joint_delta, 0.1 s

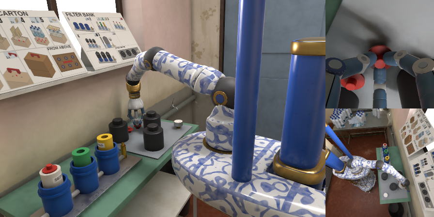R joints 1 68 -25 56 26 60 138, 665 -135 40, 1 -2 -100, -95 -30 0, 11, tips 0 -13 146, 12 7 146, -11 7 146. Torso joints 565. Base. Camera -276 679 541, 64 -70 -32, -75 -66 -5

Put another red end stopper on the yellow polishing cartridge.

R499493498503498504500489t500512493i484490490m515491491 B500500500
